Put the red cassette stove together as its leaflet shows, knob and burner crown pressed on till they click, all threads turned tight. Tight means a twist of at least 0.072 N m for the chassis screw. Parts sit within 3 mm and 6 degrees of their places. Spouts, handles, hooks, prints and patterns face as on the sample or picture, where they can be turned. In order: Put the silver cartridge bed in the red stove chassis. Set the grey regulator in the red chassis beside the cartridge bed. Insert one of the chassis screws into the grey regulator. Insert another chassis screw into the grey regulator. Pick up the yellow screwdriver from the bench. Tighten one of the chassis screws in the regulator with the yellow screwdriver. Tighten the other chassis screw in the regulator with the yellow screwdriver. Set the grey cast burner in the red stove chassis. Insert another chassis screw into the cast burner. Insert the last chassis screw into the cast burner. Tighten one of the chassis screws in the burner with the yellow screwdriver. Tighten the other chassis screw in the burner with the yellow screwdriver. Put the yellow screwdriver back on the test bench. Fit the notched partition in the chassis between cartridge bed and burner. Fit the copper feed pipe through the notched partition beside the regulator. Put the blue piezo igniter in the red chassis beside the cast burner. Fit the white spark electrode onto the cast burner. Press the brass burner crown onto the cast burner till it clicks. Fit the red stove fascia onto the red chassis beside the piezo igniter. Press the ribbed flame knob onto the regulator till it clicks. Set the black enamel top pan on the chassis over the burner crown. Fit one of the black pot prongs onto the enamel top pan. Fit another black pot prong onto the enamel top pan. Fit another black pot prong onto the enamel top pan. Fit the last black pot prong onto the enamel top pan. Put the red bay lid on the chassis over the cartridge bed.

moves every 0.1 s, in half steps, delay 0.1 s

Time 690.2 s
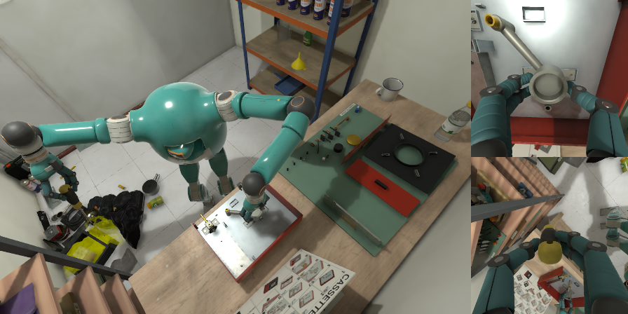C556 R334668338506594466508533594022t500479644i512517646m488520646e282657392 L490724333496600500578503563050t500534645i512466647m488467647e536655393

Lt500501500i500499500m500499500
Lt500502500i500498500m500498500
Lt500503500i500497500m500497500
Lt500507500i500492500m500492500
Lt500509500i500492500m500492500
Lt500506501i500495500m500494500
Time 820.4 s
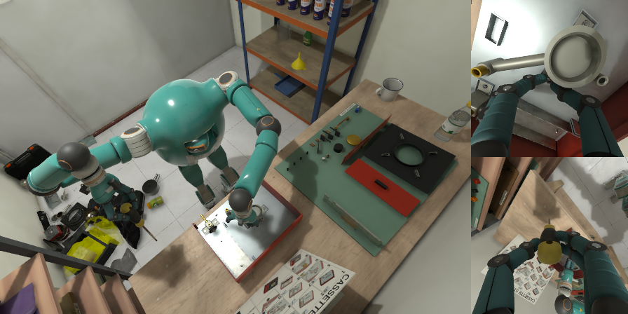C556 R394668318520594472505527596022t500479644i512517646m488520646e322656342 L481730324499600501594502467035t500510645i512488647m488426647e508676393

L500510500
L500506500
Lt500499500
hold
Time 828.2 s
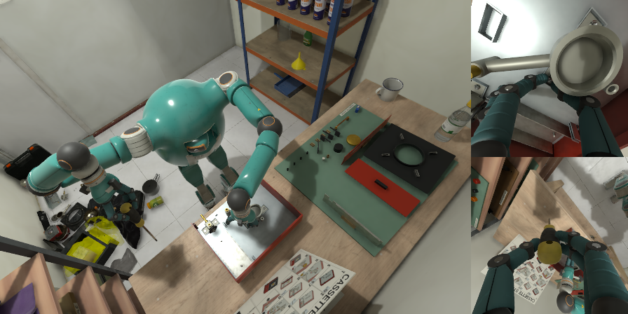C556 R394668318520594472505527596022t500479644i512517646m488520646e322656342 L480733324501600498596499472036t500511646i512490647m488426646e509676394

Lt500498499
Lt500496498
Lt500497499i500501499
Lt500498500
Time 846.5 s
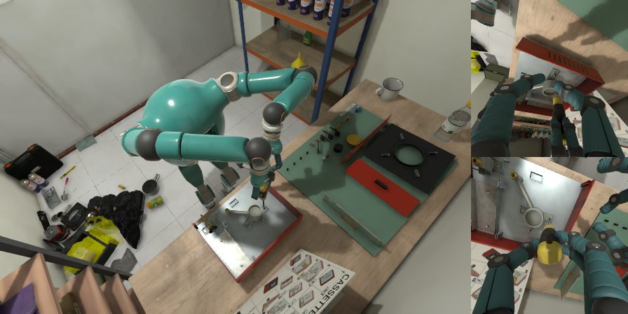C556 R498691341502600500545499590022t500479644i512517646m488520646e424631352 L504700366485593467589498454042t500515646i512485647m488426646e548667447

R501496497503410501500
R501500497503396501500
R501500497502394499500e500514487
R501498497502392499500
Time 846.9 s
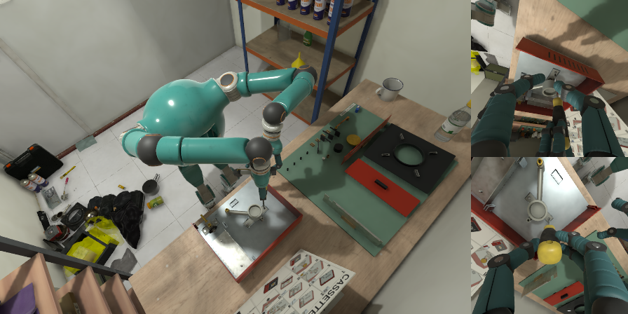C556 R498690340501600501480499598022t500479644i512517646m488520646e424635348 L504700365485593467589498454042t500515646i512485647m488426646e548667447

R502498499502392499500
R502500499500392500500
R501500497500394500500
R502500499503392501500
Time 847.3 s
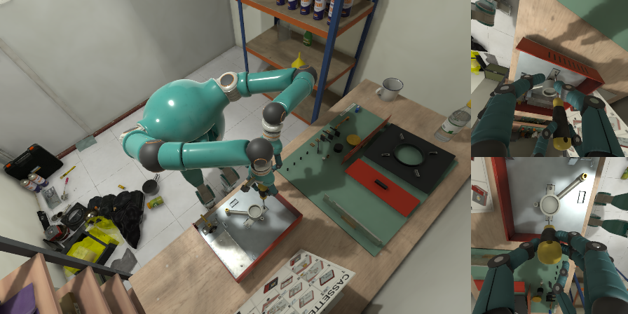C556 R498690340500600501415499553022t500479644i512517646m488520646e425639346 L504700366485593467589498454042t500515646i512485647m488426646e548667447

R503500501503392501500
R503500501500392500500e506508498
R503500501500394500500
R503498501502394499500
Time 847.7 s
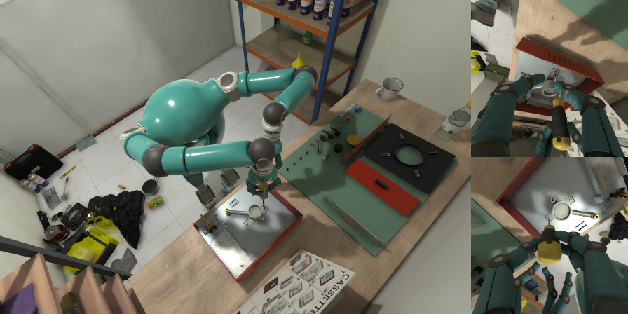C556 R499690340499600501403499475022t500479644i512517646m488520646e427642345 L504700366485593467589498454042t500515646i512485647m488426646e548667447

R503500501503392501500
R501500502502392499500
R501500504502392499500
R501500502500392500500
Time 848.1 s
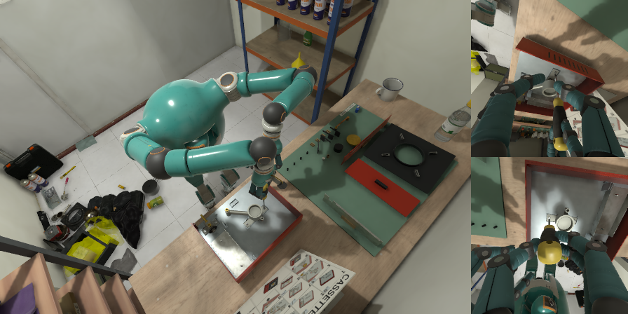C556 R499690341499600500452500412022t500479644i512517646m488520646e428645343 L504700366485593467589498454042t500515646i512485647m488426646e548667447

R501500502500392500500
R499500503503392501500e499504496
R499500503503394501500
R499498503500394500500
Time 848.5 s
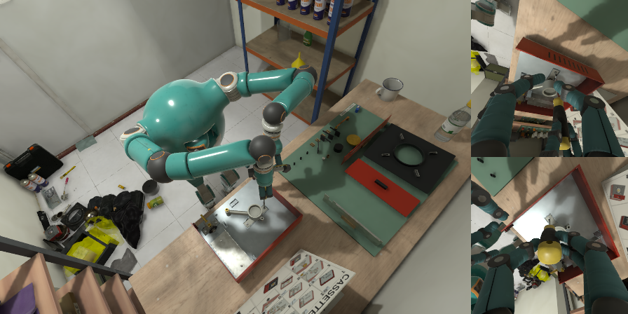C556 R499690341499600499531499405022t500479644i512517646m488520646e428647342 L504700366485593467589498454042t500515646i512485647m488426646e548667447

R498500501500392500500
R498498501503392501500
R498500501503400501500
R498500501500438500500
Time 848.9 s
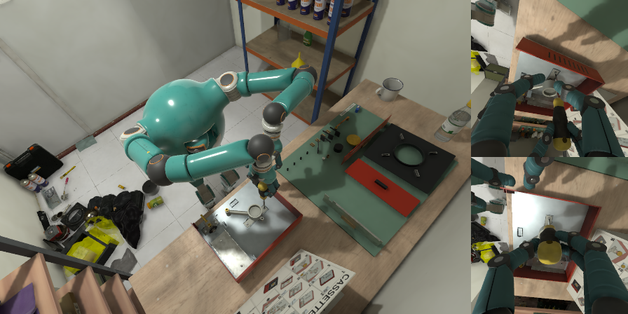C556 R499690341500600498590499457022t500479644i512517646m488520646e427649340 L504701366485593467589498454042t500515646i512485647m488426646e548667447

R498500501500478500500
hold
hold
hold
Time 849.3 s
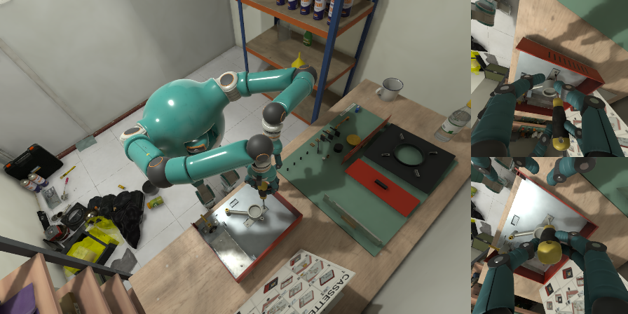C556 R499690341500600498597499474022t500479644i512517646m488520646e427650340 L504700366485593467589498454042t500515646i512485647m488426646e548667447

R502500499
hold
R500506500
R500510500
R499510498502506499500
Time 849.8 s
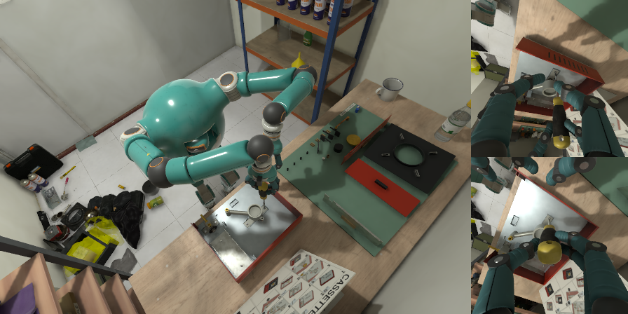C556 R499691341500600498596499474022t500479644i512517646m488520646e427650339 L504700366485593467589498454042t500515646i512485647m488426646e548667447

R500506500502512499500
R500504500500524500500
R500502500498540501500
R502502499500572500500e500490506
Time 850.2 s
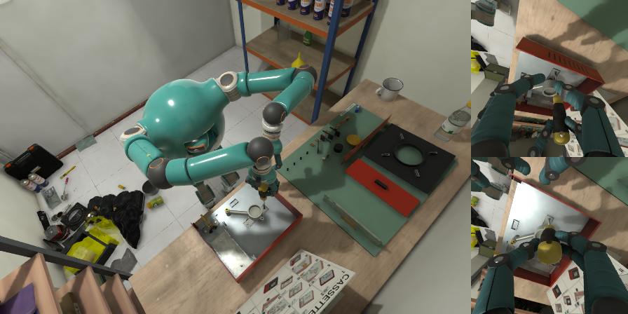C556 R499692341500600499590499456022t500479644i512517646m488520646e427650339 L504700366485593467589498454042t500515646i512485647m488426646e548667447

R502500499500600500500
R499500498498612501500
R500500500498616501500
R499502498499616498500
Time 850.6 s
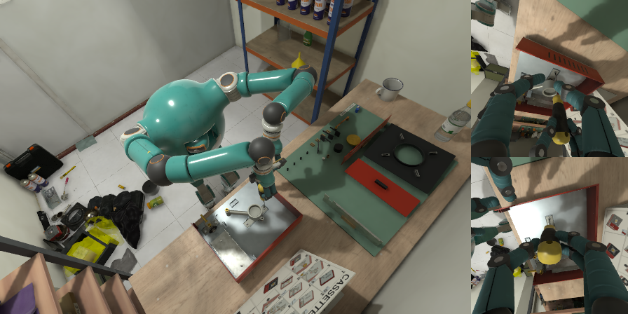C556 R499692341499600499530500405022t500479644i512517646m488520646e427648341 L504700366485593467589498454042t500515646i512485647m488426646e548667447

R499502498499616498500e497484505
R499500498500616500500
R500502500498616501500
R499502498498616501500
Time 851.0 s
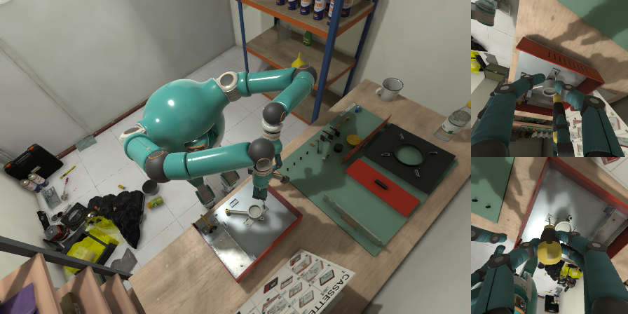C556 R499692340499600500456500410022t500479644i512517646m488520646e427646342 L504700366485593467589498454042t500515646i512485647m488426646e548667447

R499502498498616501500
R497502499500616500500e495480510
R497502499497616499500
R498502501497616499500
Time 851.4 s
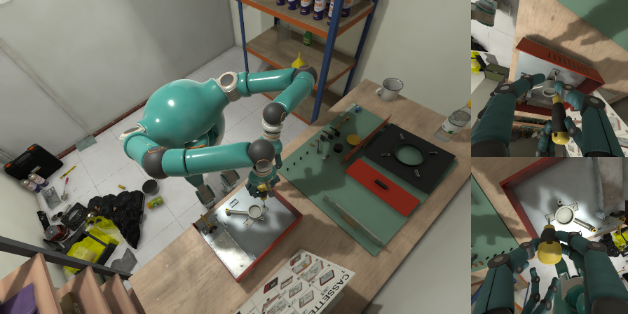C556 R499692340500600501401500488022t500479644i512517646m488520646e426641344 L504701366485593467589498454042t500515646i512485647m488426646e548667447

R498502501500614500500
R498502501500616500500
R500502500498616501500
R498502501498616501500
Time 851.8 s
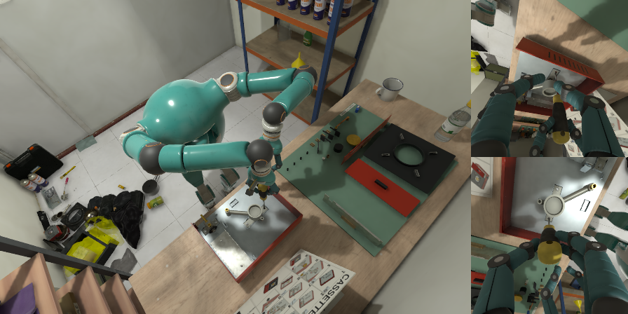C556 R498692340501600501427500568022t500479644i512517646m488520646e425638346 L504700366485593467589498454042t500515646i512485647m488426646e548667447

R499502503498616501500e500478519
R501502502498614501500
R501502502500614500500
R500502500499616498500
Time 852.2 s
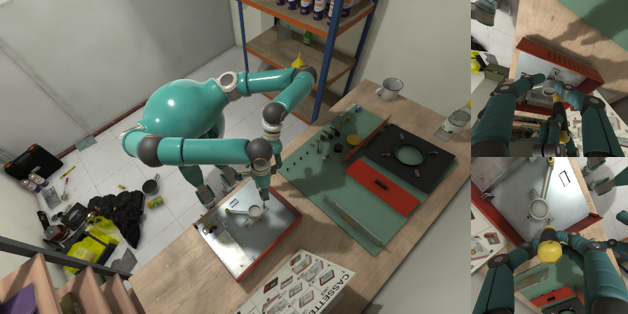C556 R498692341501600500505500600022t500479644i512517646m488520646e425634350 L504700366485593467589498454042t500515646i512485647m488426646e548667447

R500502500497608499500
R501502502500568500500
R501502502500524500500
hold
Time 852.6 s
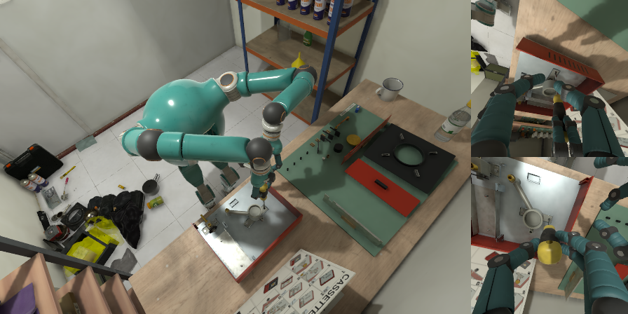C556 R498692341501600500555499584022t500479644i512517646m488520646e425632352 L504700366485593467589498454042t500515646i512485647m488426646e548667447

hold
R499498498501492502500
R499494498501484502500
R502490499500480500500
